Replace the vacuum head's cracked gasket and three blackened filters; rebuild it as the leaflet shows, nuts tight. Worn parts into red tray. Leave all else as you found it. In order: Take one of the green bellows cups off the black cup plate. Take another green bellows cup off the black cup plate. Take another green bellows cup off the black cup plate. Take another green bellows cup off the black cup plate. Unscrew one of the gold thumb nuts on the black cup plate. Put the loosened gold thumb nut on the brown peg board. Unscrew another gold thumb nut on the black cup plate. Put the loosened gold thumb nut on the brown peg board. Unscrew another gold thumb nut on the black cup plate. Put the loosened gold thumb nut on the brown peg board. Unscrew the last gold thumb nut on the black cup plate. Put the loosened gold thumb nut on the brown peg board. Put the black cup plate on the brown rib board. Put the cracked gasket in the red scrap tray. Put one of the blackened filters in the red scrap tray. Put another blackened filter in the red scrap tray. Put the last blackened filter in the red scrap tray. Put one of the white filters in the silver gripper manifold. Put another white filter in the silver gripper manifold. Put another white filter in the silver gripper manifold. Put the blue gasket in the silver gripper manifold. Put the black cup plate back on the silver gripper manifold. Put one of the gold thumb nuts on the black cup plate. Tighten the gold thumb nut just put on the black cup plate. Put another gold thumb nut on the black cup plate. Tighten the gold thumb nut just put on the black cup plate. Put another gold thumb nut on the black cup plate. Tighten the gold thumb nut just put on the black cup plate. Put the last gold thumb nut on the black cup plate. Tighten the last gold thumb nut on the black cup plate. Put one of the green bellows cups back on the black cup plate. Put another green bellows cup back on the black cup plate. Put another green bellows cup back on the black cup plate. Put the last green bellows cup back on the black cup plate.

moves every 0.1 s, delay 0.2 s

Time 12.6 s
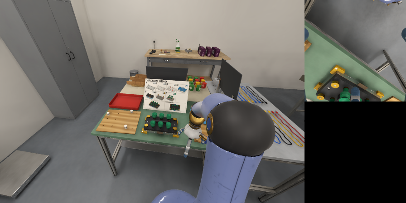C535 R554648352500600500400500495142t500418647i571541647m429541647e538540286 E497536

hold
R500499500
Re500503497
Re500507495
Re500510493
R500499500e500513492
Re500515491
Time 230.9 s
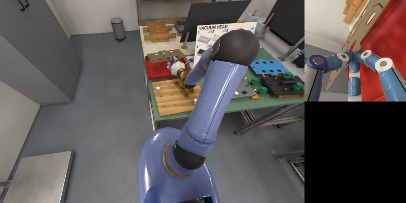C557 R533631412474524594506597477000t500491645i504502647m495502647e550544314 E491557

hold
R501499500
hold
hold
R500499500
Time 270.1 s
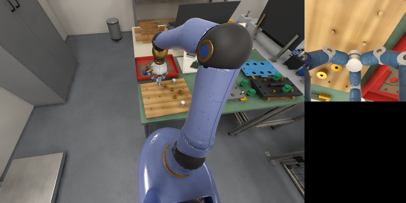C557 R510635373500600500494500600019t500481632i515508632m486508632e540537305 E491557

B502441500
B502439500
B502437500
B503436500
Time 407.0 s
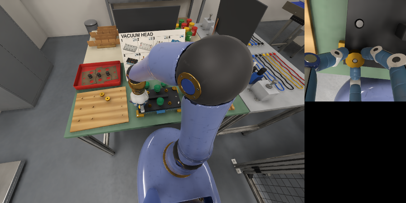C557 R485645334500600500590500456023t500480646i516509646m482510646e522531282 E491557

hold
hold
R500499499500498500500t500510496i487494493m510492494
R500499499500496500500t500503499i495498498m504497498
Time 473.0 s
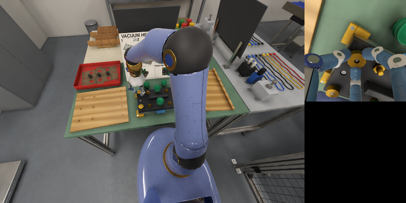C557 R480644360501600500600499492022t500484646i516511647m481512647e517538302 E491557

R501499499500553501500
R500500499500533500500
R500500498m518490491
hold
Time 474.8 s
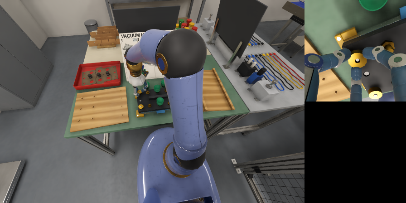C557 R480644361500600500574500432025t500483646i518512647m482513647e515538301 E491557

R500500499500452500500t500499500i501501500m498502500
R500500500500444500500t500494499i504502499m496502500
R500500500500443499500t500493500i504501499m496501500
R501499500500443499500i503500499m498499500
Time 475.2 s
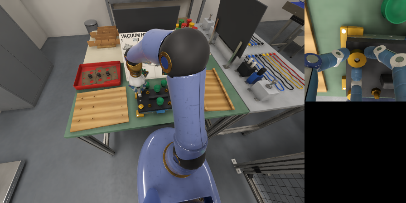C557 R480644360500600500599500489030t500480646i520513647m479515647e517538302 E491557

R501499500500443500500i501499500
R501500500500443500500
R500500501500444500500t500499500m500499500
R500500501500443500500
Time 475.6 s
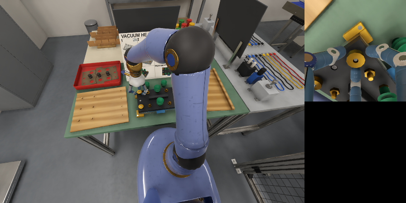C557 R480644360500600501573499568036t500475646i523513647m477514647e520538303 E491557

R500500500500443499500e511502507
R500500499500444499500
R501500500499444500500
R501500500499443500500
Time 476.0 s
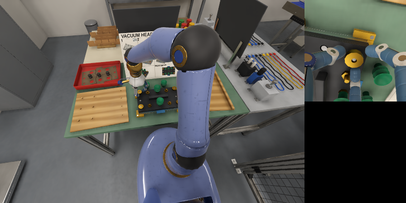C557 R480644360500600501497499600036t500474646i523513647m477513647e524538306 E491557

R500500500500443499500
R500500500500443499500
R500500500500444500500
R500500500500444500500
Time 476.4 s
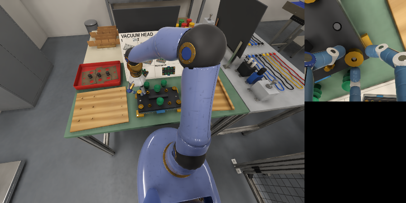C557 R480644360500600500422500562036t500474646i523513647m477513647e528539308 E491557

R500500500500444499500e513505510
R500500500500443499500
R501500500499444500500
R500500500499444500500
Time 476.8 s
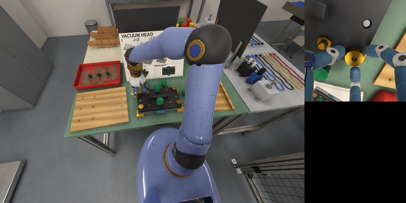C557 R480644360500600500402500483036t500474646i523513647m477513647e533541312 E491557

R500500500500443500500
R500500500500444500500
R501500500500443499500
R501500500500443499500e517512514
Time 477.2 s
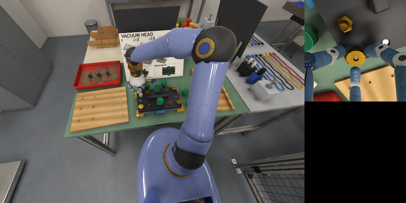C557 R480644360499600499448499415036t500474646i523513647m477513647e539544317 E491557

R500500499500443500500
R500500500500444500500
R500500500500444500500
R500500500500444500500
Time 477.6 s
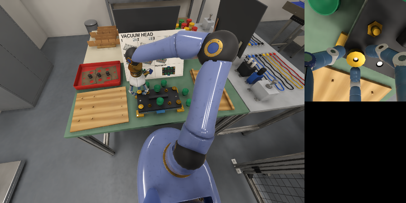C557 R480644360500600500531500405036t500474646i523513647m477513647e546550323 E491557

R501500500500447500500
R501500500500467499500
R500500500500488500500
hold
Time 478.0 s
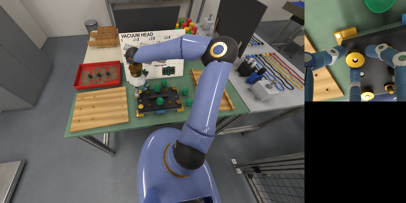C557 R481644360500600500585500448036t500474646i523513647m477513647e550556328 E491557

hold
Rt500502500i497499500m503498500
Rt500504500i495498500m505497500
Rt500504500
Rt500504500i495497500m505497500
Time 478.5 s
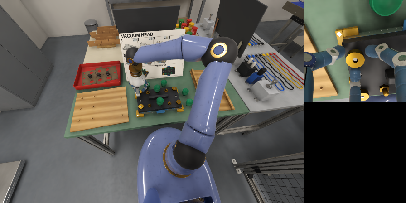C557 R481644360500600500586500449034t500475646i522513647m478513647e551556328 E491557

R500500500t500504500i496497500m501500499
Rt500504500i496497500m500500499
Rt500502499i497498498m505497498
Rt500506497i491495495m512493495
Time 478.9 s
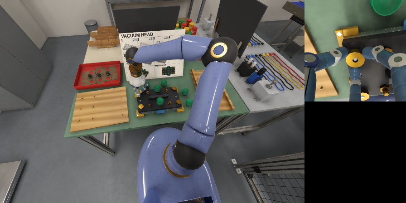C557 R481644360500600500586500449026t500480647i517510647m480512647e551556328 E491557

R500500500500504500500t500508496i488493494m515491494
R500500500500524500500
R500500500500546500500m513493494e490487490
R500500500500556500500t500509496i488494494m513492494
R500500500500558500500t500510496i485493493m514491493
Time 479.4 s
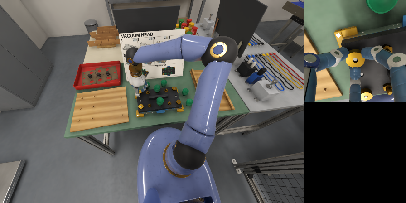C557 R481644360500600500571500429024t500480646i517509647m482510647e548553325 E491557

R500500500500558500500t500511495i483493491m515490492
R500500500500558500500t500512495i483492491m516490492
R500499500501559500500
R500499500501558500500i483492491
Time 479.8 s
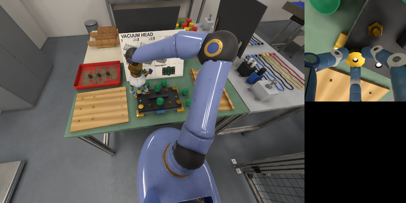C557 R481644360500600499491499400023t500480646i517509646m483510647e541546319 E491557

R500500500500558501500
R500499500500558501500
R499499500500558500500
R499500501500557500500e489496493
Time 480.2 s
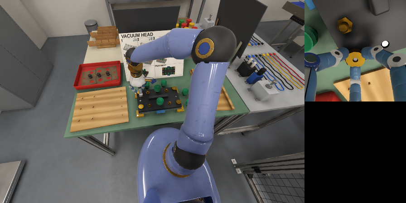C557 R481645360499600500417499444023t500480646i517509646m483510647e535542313 E491557

R500499501500557500500
R500499500500558500500
R499500500501559500500
R500500500501558501500
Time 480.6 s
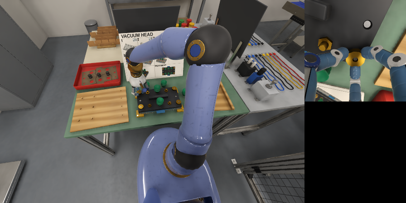C557 R481644360500600500404500527023t500480646i517509646m483510647e529540310 E491557

R500499500500557501500
R499499500500557501500
R499499500500558500500
R500499500500559500500
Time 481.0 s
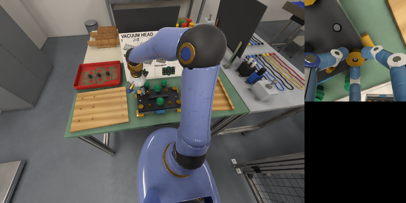C557 R481645360500600500458500591023t500480646i517509646m483509647e525538306 E491557

R500500501500558501500
R500499500501558501500
R499499500500557500500
R499500500500557500500
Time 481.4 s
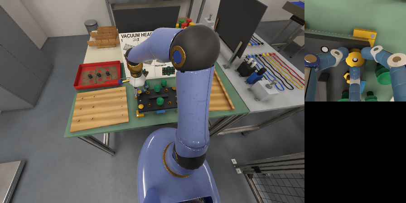C557 R481645360500600500544500590023t500480646i517509646m483509647e521538304 E491557

R499499500500559500500
R500499500500558500500e496500497
R500500500500558500500
R500499500501558500500
